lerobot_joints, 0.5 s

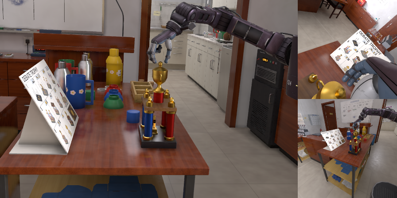R joints 116 37 -105 88 88 -63 41, 594 -111 1073, -1 1 -100, 97 23 -1, 32, tips 13 17 104, 20 62 105, 6 62 105, -9 34 56, -18 32 50. Torso joints 611. Base. Camera 772 1209 1245, -10 -97 -23, -99 10 5
{"j1.pos": 116.2, "j2.pos": 36.7, "j3.pos": -104.8, "j4.pos": 87.7, "j5.pos": 88.2, "j6.pos": -62.6, "j7.pos": 41.0, "grip.pos": 39, "thumb_x.pos": 12.8, "thumb_y.pos": 17.4, "thumb_z.pos": 104.4, "index_x.pos": 19.7, "index_y.pos": 61.6, "index_z.pos": 105.0, "middle_x.pos": 5.6, "middle_y.pos": 61.7, "middle_z.pos": 104.9, "ring_x.pos": -8.7, "ring_y.pos": 33.8, "ring_z.pos": 55.7, "little_x.pos": -18.2, "little_y.pos": 32.3, "little_z.pos": 49.5, "t1.pos": 610.9, "forward.pos": 0.0, "left.pos": 0.0, "turn_left.pos": 0.0}

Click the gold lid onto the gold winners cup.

{"j1.pos": 121.7, "j2.pos": 40.0, "j3.pos": -102.0, "j4.pos": 93.9, "j5.pos": 90.8, "j6.pos": -68.8, "j7.pos": 43.2, "grip.pos": 62, "thumb_x.pos": 12.8, "thumb_y.pos": 7.8, "thumb_z.pos": 104.4, "index_x.pos": 19.7, "index_y.pos": 71.2, "index_z.pos": 105.0, "middle_x.pos": 5.7, "middle_y.pos": 71.4, "middle_z.pos": 104.9, "ring_x.pos": -8.8, "ring_y.pos": 33.7, "ring_z.pos": 55.0, "little_x.pos": -17.9, "little_y.pos": 32.3, "little_z.pos": 49.3, "t1.pos": 610.9, "forward.pos": 0.0, "left.pos": 0.0, "turn_left.pos": 0.0}
